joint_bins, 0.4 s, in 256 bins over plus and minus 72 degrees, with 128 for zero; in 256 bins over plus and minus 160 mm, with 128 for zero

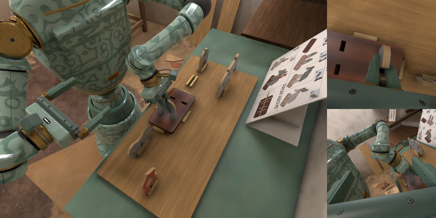R joints 35 38 7 110 -87 109 -65, 412 -212 317, -9 99 -7, 96 7 -26, 110. L joints 98 11 -102 109 -156 107 77, 476 8 96, 47 8 -88, 16 -99 0, 9. Torso joints 289. Camera 771 -308 681, -42 41 -81, 75 66 -5

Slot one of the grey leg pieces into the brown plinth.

128 128 128 128 128 128 128 255 129 128 126 128 129 126 130 1 128
